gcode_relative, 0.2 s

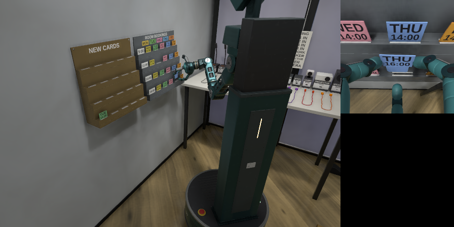R 638 182 898, 57 59 -57, 42 -81 -41, 55, tips 0 -36 152, 32 18 152, -29 17 152. Base. Camera -862 534 1367, 87 -17 -46, -19 -98 -1

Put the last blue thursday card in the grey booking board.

G91 G1 X7.8 Y-2.6 Z-5.5 A0.0 B0.0 C0.0 S39.8
